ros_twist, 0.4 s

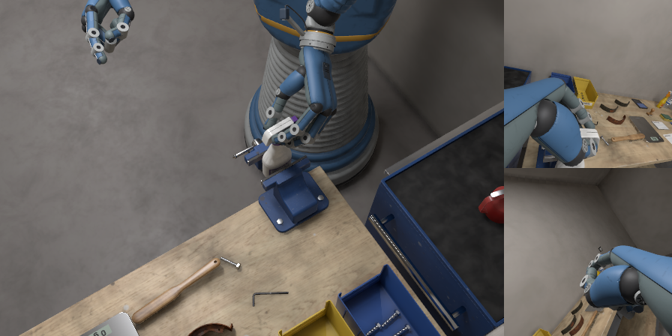R 580 -393 1259, 59 75 -29, 80 -53 26, 0, tips 56 124 151, 50 176 193, 9 65 103, -18 60 95. L 673 -8 1156, 56 -53 -64, -69 -72 -1, 18, tips 27 -53 197, 37 -97 200, 7 -97 199, -22 -90 193. Camera 1422 159 2448, -44 -14 -89, -24 97 -3

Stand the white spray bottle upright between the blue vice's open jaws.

right_twist: {linear: {x: -0.026, y: 0.098, z: -0.111}, angular: {x: -0.11, y: -0.03, z: 0.11}}
right_gripper: {position: 0.000}
right_thumb: {thumb_x: 0.000, thumb_y: 0.000, thumb_z: 0.000}
right_index: {index_x: 0.000, index_y: 0.000, index_z: 0.000}
right_middle: {middle_x: 0.000, middle_y: 0.000, middle_z: 0.000}
right_ring: {ring_x: 0.000, ring_y: 0.000, ring_z: 0.000}
left_twist: {linear: {x: 0.000, y: 0.000, z: -0.002}, angular: {x: 0.00, y: 0.00, z: 0.00}}
left_gripper: {position: 0.021}
left_thumb: {thumb_x: -0.007, thumb_y: 0.053, thumb_z: 0.015}
left_index: {index_x: 0.001, index_y: -0.040, index_z: 0.012}
left_middle: {middle_x: -0.001, middle_y: -0.025, middle_z: 0.008}
left_ring: {ring_x: 0.000, ring_y: -0.004, ring_z: 0.000}
